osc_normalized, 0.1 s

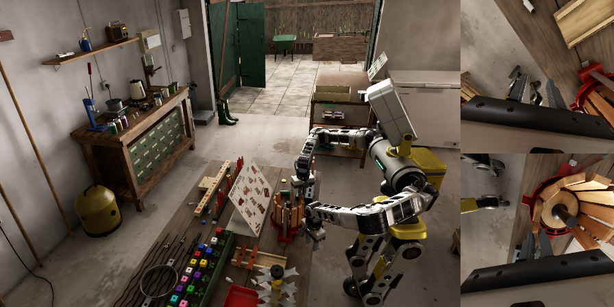R 418 -129 958, 0 1 -100, 97 24 0, 11. L 421 169 915, -1 0 -100, 46 -89 0, 38. Base. Camera 676 1101 1966, 7 -86 -51, -100 -4 -7

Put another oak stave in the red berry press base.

[-0.001, 0.000, -0.036, 0.000, 0.000, 0.000, 1.00, 0.000, 0.000, 0.000, 0.000, 0.000, 0.000, 0.30, 0.000, 0.000, 0.000]
